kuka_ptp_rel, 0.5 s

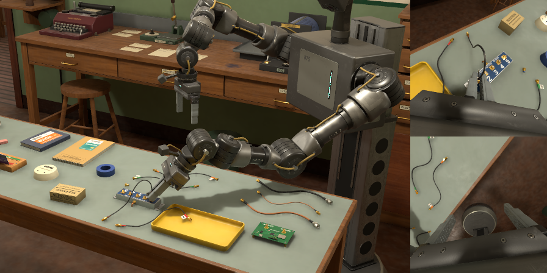R joints 116 11 -110 81 -79 28 158, 576 -123 152, 0 0 -100, 0 -100 0, 110. L joints 52 -8 5 62 -5 -72 -9, 818 162 38, 66 -18 -73, -25 -97 2, 7. Torso joints 612. Camera 1331 1505 849, -42 -82 -40, -89 45 2

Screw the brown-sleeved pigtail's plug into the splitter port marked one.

R: PTP_REL {A1 -0.03, A2 -0.11, A3 -0.04, A4 -0.18, A5 0.01, A6 0.03, A7 -0.15}
L: PTP_REL {A1 -0.97, A2 0.97, A3 -7.00, A4 1.25, A5 7.13, A6 0.84, A7 4.57}
L: GRIP(22.3)
